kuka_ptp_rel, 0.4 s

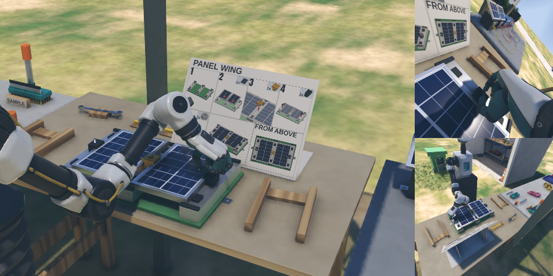R joints 38 9 78 -28 -99 62, 551 -394 73, 0 0 -100, 26 -96 0, 5, tips 18 32 106, 18 61 108, 6 43 64, -10 41 57, -22 41 52. Torso joints 340. Base. Camera -527 -885 811, 80 38 -47, 44 -90 2

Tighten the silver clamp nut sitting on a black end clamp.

PTP_REL {A1 -7.75, A2 8.10, A3 14.07, A4 22.54, A5 9.22, A6 -28.62}
GRIP(8.0)
SET_index({index_x -0.1, index_y 1.0, index_z 0.0})
SET_middle({middle_x 0.0, middle_y 0.0, middle_z 6.4})
SET_ring({ring_x 0.1, ring_y -0.3, ring_z 3.9})
SET_little({little_x 0.2, little_y -1.0, little_z 4.1})
